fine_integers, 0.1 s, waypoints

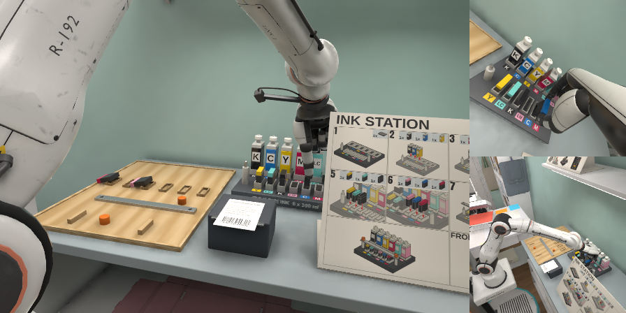R 716 -261 99, 0 -13 -99, 100 -3 0, 23, tips 21 37 176, 22 97 178, 9 64 89, -14 60 80, -31 59 72. Base. Camera -72 -251 347, 93 23 -28, 24 -97 2
71575,-26132,9920,21872,21152,-1447,2255,2087,3700,17625,2194,9739,17815,921,6431,8917,-1409,6009,7969,-3110,5932,7193,0,0,0

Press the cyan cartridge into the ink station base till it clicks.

71459,-26271,10068,21867,21152,-1454,653,2208,4662,17449,2212,8841,17642,924,6433,8908,-1429,6040,7949,-3040,5903,7206,-23,3,-5
